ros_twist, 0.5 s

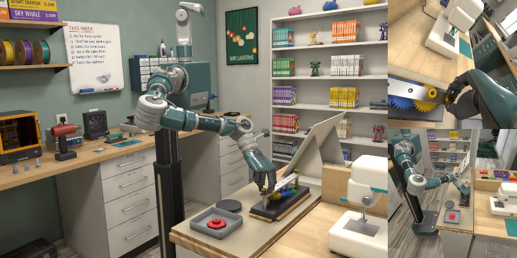R 542 -228 115, -1 0 -100, 92 -38 -1, 12, tips 14 33 124, 24 60 125, 6 60 124, -10 43 56, -22 42 51. Base. Camera 990 -1192 550, -59 78 -20, 80 60 -5

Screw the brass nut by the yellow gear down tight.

twist: {linear: {x: -0.001, y: 0.000, z: 0.001}, angular: {x: -0.02, y: -0.01, z: -1.24}}
gripper: {position: 0.013}
thumb: {thumb_x: -0.005, thumb_y: -0.044, thumb_z: 0.016}
index: {index_x: 0.004, index_y: 0.022, index_z: 0.008}
middle: {middle_x: 0.000, middle_y: 0.016, middle_z: 0.006}
ring: {ring_x: 0.000, ring_y: 0.000, ring_z: 0.000}
little: {little_x: 0.000, little_y: 0.000, little_z: 0.000}
cmd_vel: {linear: {x: 0.000, y: 0.000}, angular: {z: 0.000}}
